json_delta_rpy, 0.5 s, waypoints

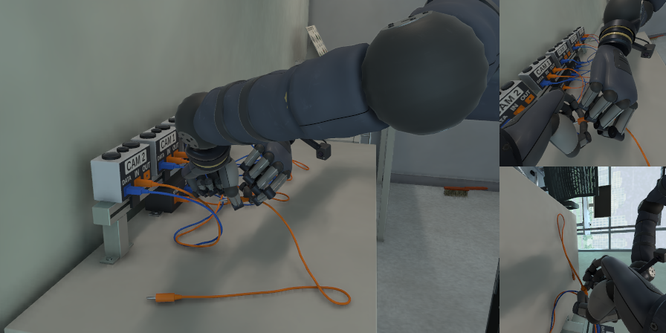R 401 230 91, 56 44 -70, -52 84 12, 11, tips 18 29 106, 18 65 108, 6 44 74, -10 40 66, -21 39 60. L 419 238 86, -24 -25 -94, -61 79 -5, 1, tips 18 -34 106, 19 -57 109, 6 -44 66, -10 -42 58, -22 -41 53. Base. Camera 185 953 397, 26 -91 -31, -96 -28 1

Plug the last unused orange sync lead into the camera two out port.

{"right": {"position": {"x": 2.5, "y": 1.2, "z": -4.3}, "rotation": {"roll": 0.3, "pitch": -0.4, "yaw": -1.4}, "grip": 0.05, "thumb": {"thumb_x": 0.1, "thumb_y": 5.0, "thumb_z": -0.9}, "index": {"index_x": 0.2, "index_y": -5.4, "index_z": -0.8}, "middle": {"middle_x": 0.0, "middle_y": 0.0, "middle_z": -1.5}, "ring": {"ring_x": 0.0, "ring_y": 0.0, "ring_z": -2.3}, "little": {"little_x": 0.1, "little_y": 0.0, "little_z": -1.0}}, "left": {"position": {"x": 0.0, "y": -0.2, "z": 0.0}, "grip": 0.00, "thumb": {"thumb_x": 0.3, "thumb_y": -2.6, "thumb_z": -1.6}, "index": {"index_x": -0.2, "index_y": 2.5, "index_z": -2.4}, "middle": {"middle_x": 0.0, "middle_y": -0.1, "middle_z": -0.7}, "ring": {"ring_x": -0.1, "ring_y": -0.2, "ring_z": -0.5}, "little": {"little_x": 0.5, "little_y": 0.0, "little_z": -0.4}}}
